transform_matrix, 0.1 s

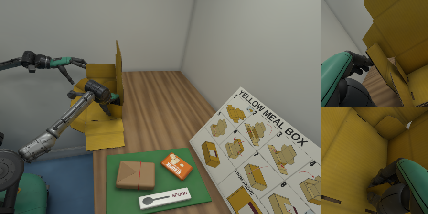R 602 26 818, 17 -2 -98, 33 94 4, 0, tips 16 44 121, 21 58 125, 5 53 123, -12 54 122, -23 54 109. L 500 274 894, 66 -10 -75, -75 1 -66, 96, tips 15 9 124, 21 -106 124, 4 -103 125, -12 -103 122, -28 -102 104. Base. Camera 500 -640 1350, 39 72 -58, 91 -39 13
right matrix: -0.926 0.333 0.175 0.602 0.335 0.942 -0.023 0.026 -0.173 0.037 -0.984 0.818; gripper: 0.000; thumb: 0.016 0.044 0.121; index: 0.021 0.058 0.125; middle: 0.005 0.053 0.123; ring: -0.012 0.054 0.122; little: -0.023 0.054 0.109
left matrix: -0.079 -0.748 0.659 0.500 -0.995 0.014 -0.103 0.274 0.068 -0.663 -0.745 0.894; gripper: 0.096; thumb: 0.015 0.009 0.124; index: 0.021 -0.106 0.124; middle: 0.004 -0.103 0.125; ring: -0.012 -0.103 0.122; little: -0.028 -0.102 0.104
base: 0.000 0.000 0.000

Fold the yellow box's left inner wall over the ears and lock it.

right matrix: -0.935 0.326 0.138 0.600 0.322 0.945 -0.050 0.024 -0.147 -0.002 -0.989 0.796; thumb: 0.019 0.068 0.108; index: 0.020 0.040 0.118; middle: 0.005 0.049 0.121; little: -0.027 0.055 0.109
left matrix: 0.024 -0.744 0.668 0.493 -0.998 -0.058 -0.029 0.249 0.061 -0.666 -0.744 0.884; index: 0.022 -0.104 0.124
